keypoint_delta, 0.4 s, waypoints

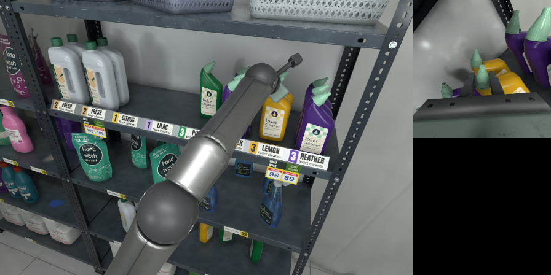R 224 284 758, 41 35 84, 63 55 -54, 29. Base. Camera 1240, 2 54 84, 100 -3 0

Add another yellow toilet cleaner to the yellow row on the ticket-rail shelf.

R500500500486489512514513488 B500500500
